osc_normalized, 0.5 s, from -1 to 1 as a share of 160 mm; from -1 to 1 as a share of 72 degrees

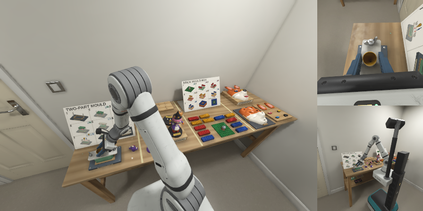R 437 335 94, -2 74 -67, 100 1 -1, 39. Base. Camera 3 119 715, 72 -29 -63, -37 -93 0

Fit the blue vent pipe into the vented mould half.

[0.074, -0.219, 0.170, 0.000, 0.000, -0.035, 0.29, 0.000, 0.000, 0.000]
